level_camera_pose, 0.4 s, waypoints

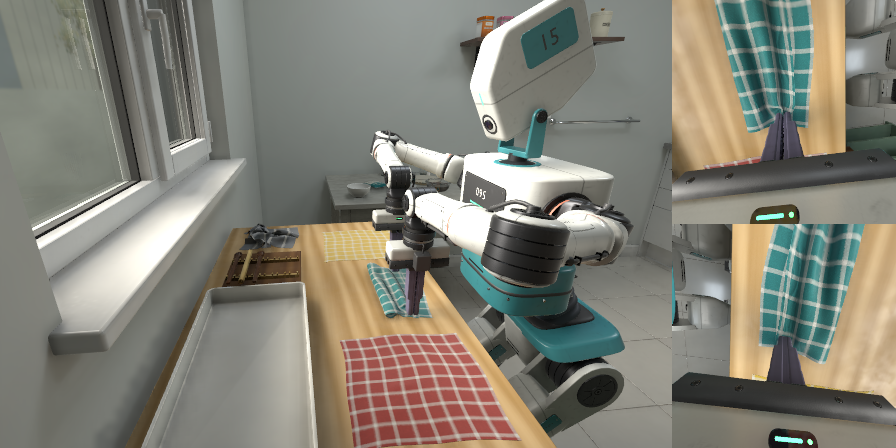R 163 471 925, 0 100 -3, -100 0 -10, 0. L 170 470 711, -1 100 4, 100 0 10, 2. Base. Camera 485, -1 34 94, 100 1 0
R541618481500600497400500490000 L542617428499600504600500510002 B500500500

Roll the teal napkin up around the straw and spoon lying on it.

R541615481500600497400500490015 L542616428499600505600500509003
